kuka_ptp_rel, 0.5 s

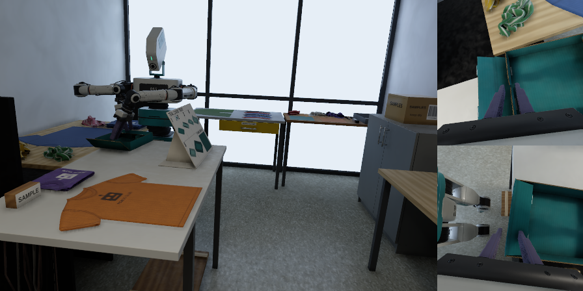R joints 88 49 -84 131 -89 79 0, 340 -103 66, 5 26 -96, 99 -13 1, 45. L joints 92 -2 -93 38 -70 70 -62, 620 -74 70, 7 -42 -90, -98 13 -14, 28. Torso joints 333. Base. Camera 2278 708 480, -96 -11 -24, -12 99 4

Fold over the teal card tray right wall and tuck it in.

R: GRIP(45.9)
L: PTP_REL {A1 -2.18, A2 -1.81, A3 -0.33, A4 -2.80, A5 -0.52, A6 -1.40, A7 -1.54}
